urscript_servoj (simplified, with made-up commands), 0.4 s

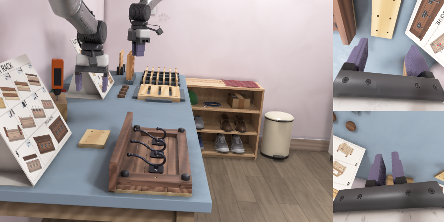R joints -47 61 -39 136 1 -65 28, 20 -290 229, 0 0 -100, -64 77 0, 15. L joints 34 53 -115 125 15 -67 9, 130 230 179, 0 0 -100, 100 0 0, 70. Torso joints 763. Base. Camera -96 1559 462, -1 -97 -25, -100 0 6
right: servoj([-0.8117, 1.0623, -0.6822, 2.3722, 0.0110, -1.1417, 0.4838])
right: rq_move(213)
left: servoj([0.5978, 0.9183, -2.0083, 2.1869, 0.2551, -1.1722, 0.1644])
left: rq_move(65)
set_torso([0.763])
set_base([0.000, 0.000, 0.0000])

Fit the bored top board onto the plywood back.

halt
